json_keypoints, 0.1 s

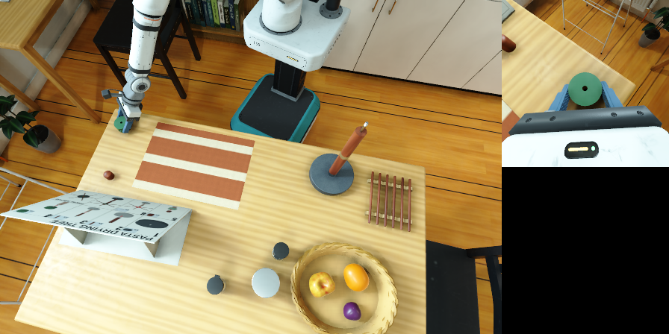R 686 -358 769, 53 -31 -79, -50 -87 0, 57. Base. Camera 924 382 1719, -32 -20 -93, -50 87 -2
{"arm": {"points": [622.4, -321.3, 863.8, 705.4, -324.8, 769.1, 667.1, -391.1, 769.0]}, "base": [0.0, 0.0, 0.000]}

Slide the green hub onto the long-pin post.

{"arm": {"points": [621.8, -320.6, 868.4, 702.3, -328.4, 773.7, 669.1, -386.1, 773.7]}}
